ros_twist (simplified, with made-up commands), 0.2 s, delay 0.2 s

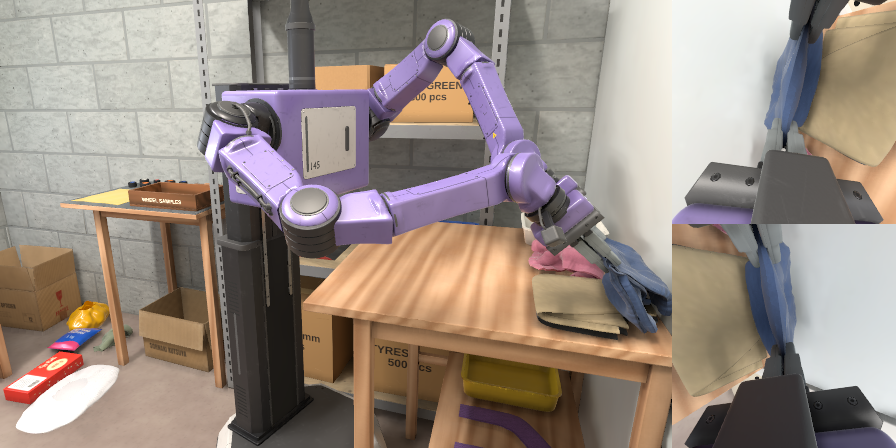R 697 2 120, 65 37 -66, 64 19 74, 8. L 662 122 120, 75 4 -66, -64 -19 -74, 10. Base. Camera 763 -835 393, -57 77 -28, 80 59 -1

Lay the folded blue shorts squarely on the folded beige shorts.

right_twist: {linear: {x: -0.058, y: -0.016, z: -0.031}, angular: {x: 0.00, y: 0.00, z: 0.00}}
right_gripper: {position: 0.005}
left_twist: {linear: {x: -0.057, y: -0.017, z: -0.032}, angular: {x: 0.00, y: 0.00, z: 0.00}}
left_gripper: {position: 0.006}
cmd_vel: {linear: {x: 0.000, y: 0.000}, angular: {z: 0.00}}
